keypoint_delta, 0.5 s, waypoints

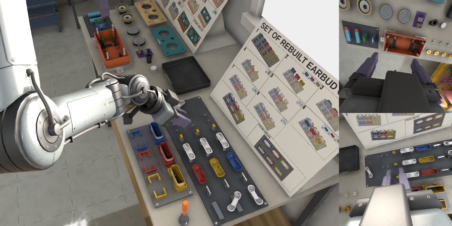R 35 682 577, 60 77 23, 37 0 -93, 21. L -242 606 1039, 0 100 0, 36 0 -93, 94. Base. Camera 1552, 0 75 66, 100 0 0

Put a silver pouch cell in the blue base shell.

R501567501 L500500500
